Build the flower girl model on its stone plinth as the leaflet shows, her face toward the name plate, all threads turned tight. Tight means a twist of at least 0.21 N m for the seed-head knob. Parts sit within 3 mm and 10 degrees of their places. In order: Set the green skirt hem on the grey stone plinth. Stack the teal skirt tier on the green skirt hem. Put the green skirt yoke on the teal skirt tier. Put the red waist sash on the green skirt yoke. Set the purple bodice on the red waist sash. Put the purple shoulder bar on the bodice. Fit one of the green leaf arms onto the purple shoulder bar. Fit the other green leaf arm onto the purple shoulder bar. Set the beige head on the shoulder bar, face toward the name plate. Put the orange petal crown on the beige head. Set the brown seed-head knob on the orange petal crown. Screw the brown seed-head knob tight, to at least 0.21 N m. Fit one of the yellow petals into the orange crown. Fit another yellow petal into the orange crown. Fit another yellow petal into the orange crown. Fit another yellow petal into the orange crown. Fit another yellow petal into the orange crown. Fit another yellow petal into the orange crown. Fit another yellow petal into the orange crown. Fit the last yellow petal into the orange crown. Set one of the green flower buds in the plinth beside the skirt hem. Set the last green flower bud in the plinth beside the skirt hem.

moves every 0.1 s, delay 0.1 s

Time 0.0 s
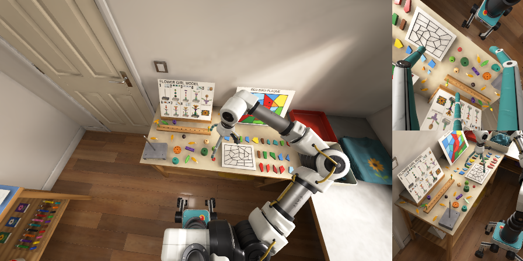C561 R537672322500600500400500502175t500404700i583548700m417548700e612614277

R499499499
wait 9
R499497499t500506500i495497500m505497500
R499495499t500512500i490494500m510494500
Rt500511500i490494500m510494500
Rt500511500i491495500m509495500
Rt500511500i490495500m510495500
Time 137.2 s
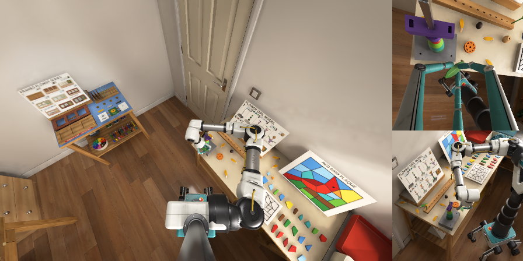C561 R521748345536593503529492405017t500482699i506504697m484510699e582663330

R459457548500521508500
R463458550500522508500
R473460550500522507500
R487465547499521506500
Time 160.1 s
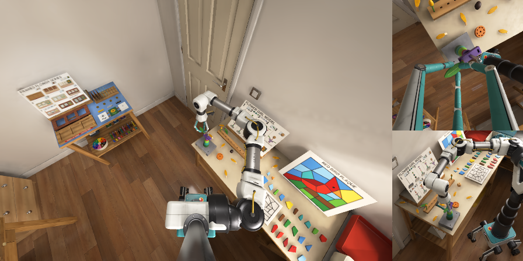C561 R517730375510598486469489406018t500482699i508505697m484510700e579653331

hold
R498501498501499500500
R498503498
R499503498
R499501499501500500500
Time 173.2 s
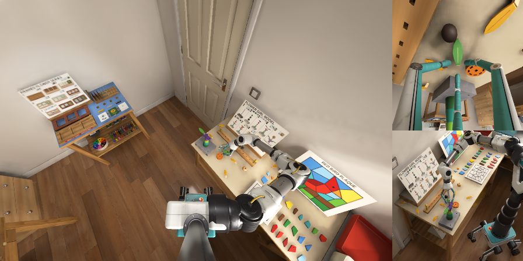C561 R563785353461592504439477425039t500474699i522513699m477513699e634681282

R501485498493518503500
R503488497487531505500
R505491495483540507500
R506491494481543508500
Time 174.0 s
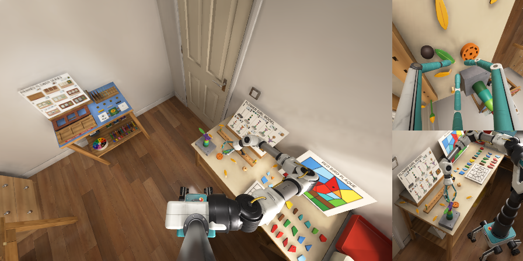C561 R566777351453588507412453502039t500474699i522513699m477513699e638677275

R509494492478542509500
R509495492477542509500e506493487
R508497492477541510500
R507498494477540510500
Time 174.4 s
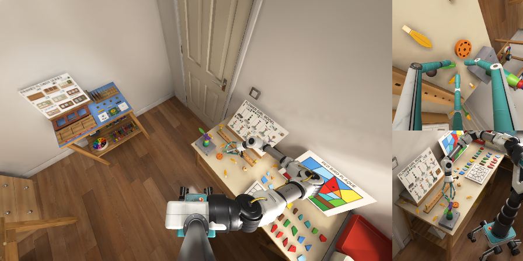C561 R569776349448585509433452557039t500474699i522513699m477513699e640676270

R506500494478535509500
R504501496481529508500
R502501497487521506500
R500501498492514503500
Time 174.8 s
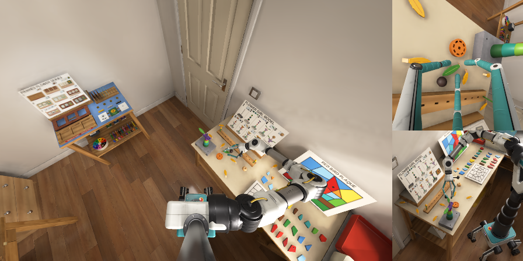C561 R571776348443581511469466589039t500474699i522513699m477513699e641675267

R499500499496507501500
hold
hold
hold
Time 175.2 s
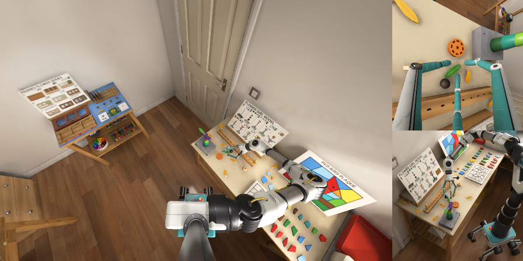C561 R571776348442581512478471593039t500474699i522513699m477513699e642675266

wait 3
R498502502
R497507505500499500500
R496513509500498500500
R496517511
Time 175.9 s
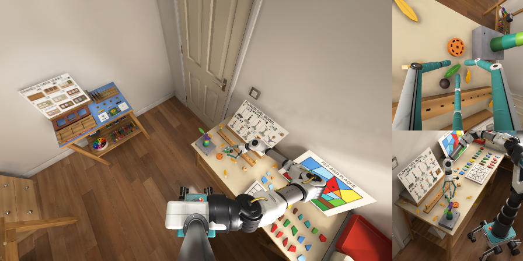C561 R570777349442581512478470593039t500474699i522513699m477513699e641676267

R497517508500498500500
R498515504
R498511501
R499507500
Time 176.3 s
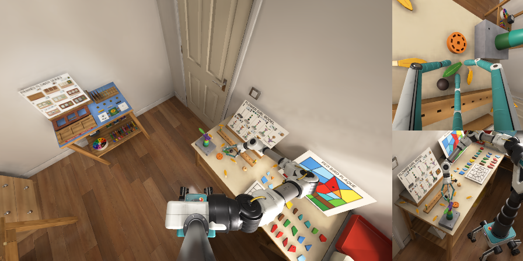C561 R570784352441580510475471592039t500474699i522513699m477513699e638680272

hold
hold
hold
hold
Rt500502500i498499500m502499500
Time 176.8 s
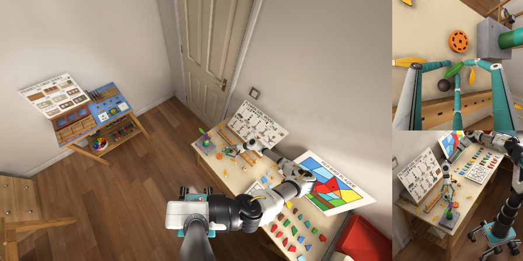C561 R570786352441580510475471592039t500474699i522513699m477513699e638681272

Rt500504500i496498500m504498500
Rt500504500i496498500
Rt500504500i496498500m504498500
Rt500504500i496498500m504498500
Rt500500501i500499500m500499500
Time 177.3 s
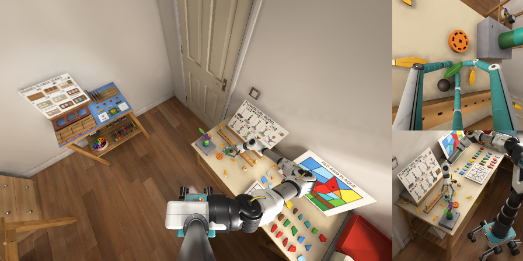C561 R570786352442581510475471592030t500479699i518511699m482511699e638681272

Rt500504499i495497498m505496498
Rt500507497i493495497m508495497
Rt500506498i493496498
Rt500505499i496498499m507494498
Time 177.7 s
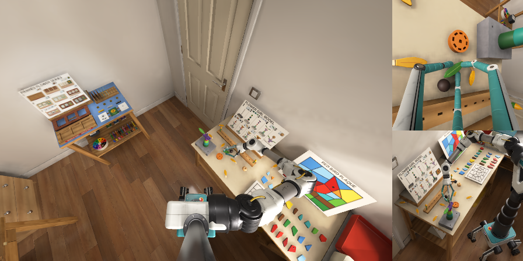C561 R570786352442580510475471592022t500481699i512507697m485511699e638681272

Rm506492498
Rt500505499m505492498
Rt500506498m504492498
hold
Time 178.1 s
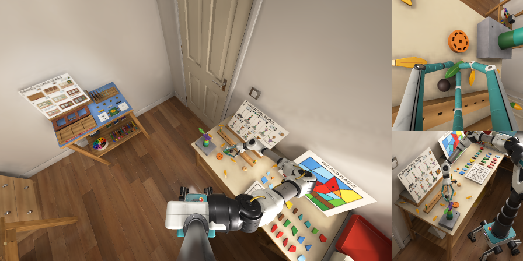C561 R570786352442580510475471592018t500481699i509505696m486511699e638681272

hold
R499492499
R499486499
R499481499
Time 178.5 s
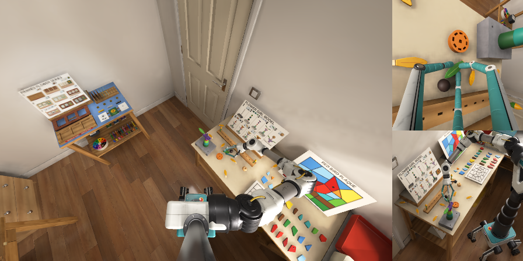C561 R570785352441580510475471592018t500482699i509505696m486511699e638681272

R499482498
R499487499m504491498
hold
hold
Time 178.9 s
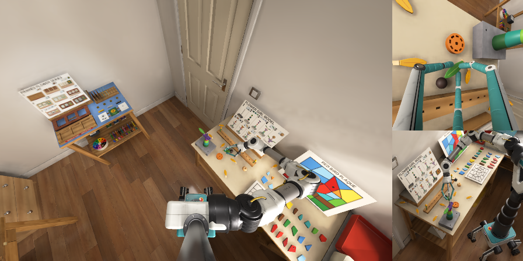C561 R570780352442581510475471592018t500481699i509505696m486510699e639678271

R499498499
hold
R499498499501499500500
R498497499505493499500
R497495499510486497500
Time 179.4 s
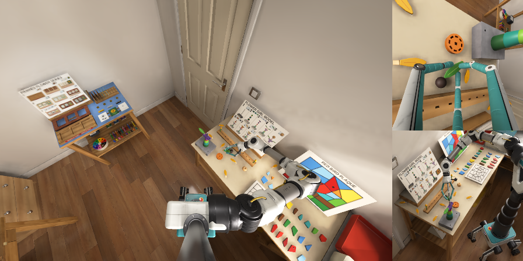C561 R570779352441580510475470592018t500481699i509505696m485510699e639678271

R496490499518475494500
R494486499524465492500
R492483500528459490500
R490482500529457490500
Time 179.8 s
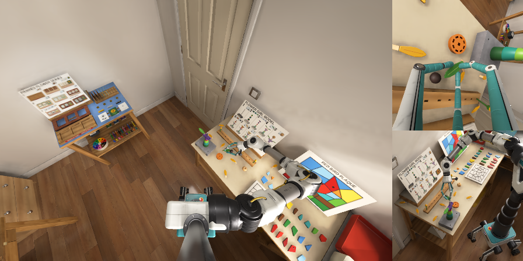C561 R569777352444582510450456575018t500481699i509505696m485510699e640677270

R489481500528456490500e501492502
R487479500527456490500
R486478500527455489500
R486478500526455489500
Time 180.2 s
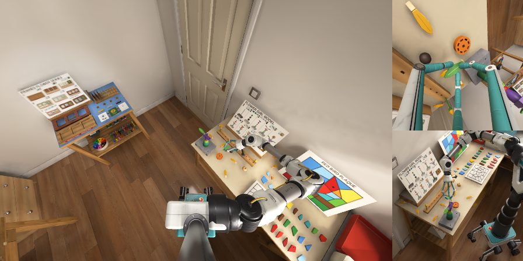C561 R566771352448585510417447520018t500481699i509505696m485510699e640675271

R486478500526455489500
R486477500525454489500t500505499m505491497
R485477500524454489500
R485477501523453489500
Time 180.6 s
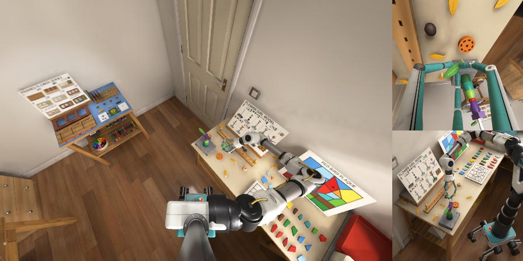C561 R561764353454588511418463457018t500481699i509505696m485510699e640673273

R484477500522453489500
R484477501522453489500e498493509
R484477500521453489500e498492509
R485477500521453489500e497494509
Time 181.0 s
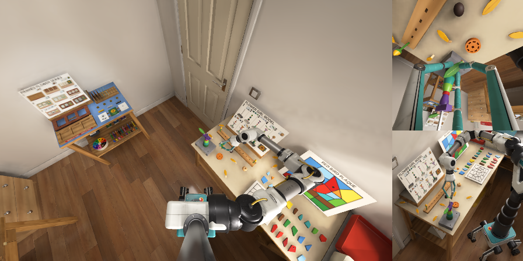C561 R557756353460591512455491411019t500481699i509505696m484509699e639671276

R484477500520452489500e496493511
R484477500519451489500
R484477500518451489500
R484477500518451489500
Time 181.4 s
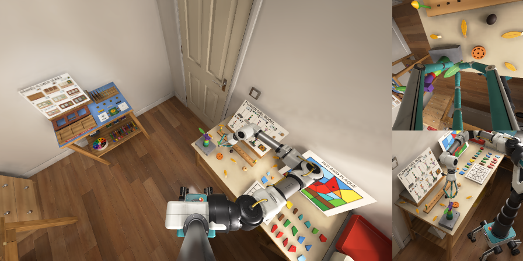C561 R552748354465593513513518402019t500481699i509505696m484509699e637668280

R484478500517451488500
R484478501517451488500
R483478501516451488500
R484479500515451488500
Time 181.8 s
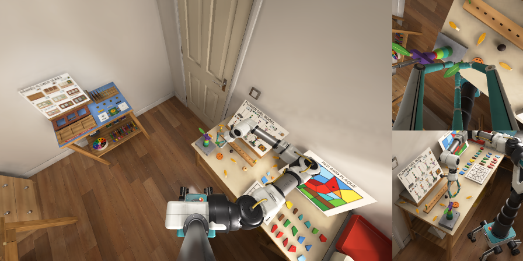C561 R547741354471595513568531434019t500481699i509505696m484509699e635666286

R484479500514450488500e492490515
R485479500513450488500e490489516
R484480500513450488500e491488515
R485481500512450488500
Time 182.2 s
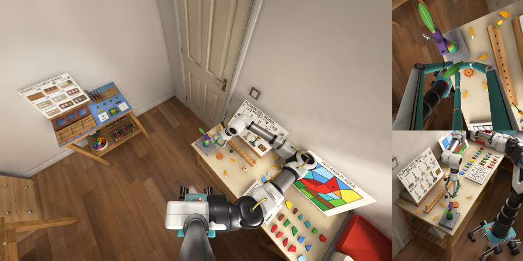C561 R542734355476596514596525492019t500481699i509505696m484509699e631663292

R486483499511449488500
R486483500511449488500
R487486500510449488500
R488489500509450488500
